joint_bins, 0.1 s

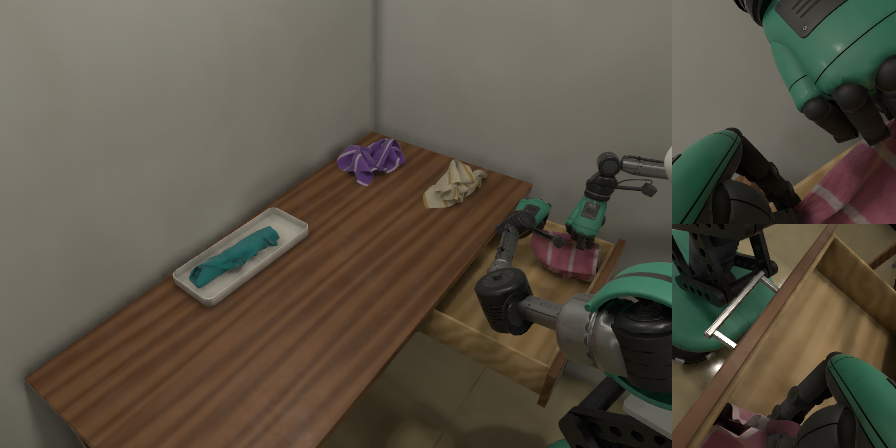R joints 25 68 -27 111 86 -84 -75, 384 -315 794, 6 -30 -95, -23 92 -31, 0, tips 13 34 125, 23 48 125, 6 50 126, -10 43 56, -22 41 51. L joints 67 -4 -85 57 109 -17 -54, 506 -284 797, 13 -50 -86, -20 83 -52, 0, tips 14 -35 125, 20 -47 124, 7 -48 126, -10 -43 56, -22 -42 51. Torso joints 221. Base. Camera -43 812 1708, 63 -47 -62, -62 -78 -4

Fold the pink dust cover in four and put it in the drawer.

128 124 124 130 121 129 133 0 128 128 128 128 128 128 128 128 128 128 128 128 128 128 128 124 133 130 133 127 129 124 0 128 128 128 128 128 128 128 128 128 128 128 128 128 128 128 128 128 128 128
